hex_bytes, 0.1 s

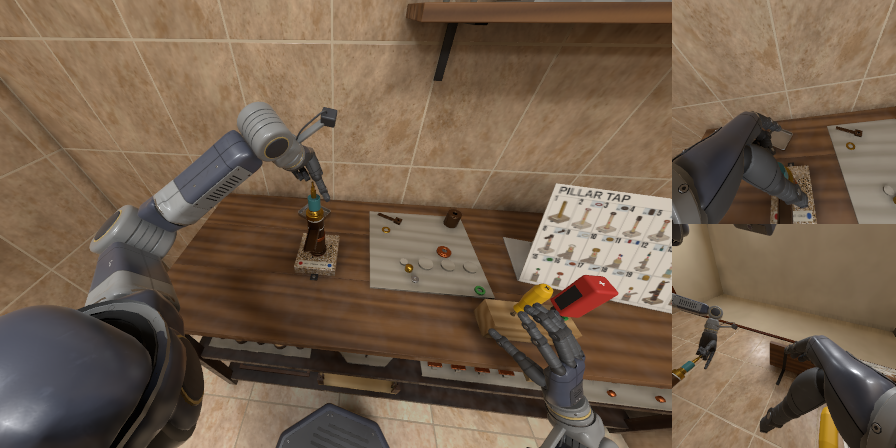R 332 439 172, -46 -7 89, -5 -99 -11, 96, tips 15 -12 123, 21 106 124, 4 106 125, -13 107 122, -28 104 102. L -34 325 486, 42 91 7, 19 -1 -98, 72, tips 15 12 123, 15 -106 123, 6 -44 74, -10 -40 66, -21 -40 59. Base. Head 18 44. Camera 614, 0 70 72, 100 0 0

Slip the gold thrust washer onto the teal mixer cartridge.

8008008008008008000008008008008008008008008008008008008008008008008278017CA8008008004318017DE80580081A807800800800800800800800800800800800800800800
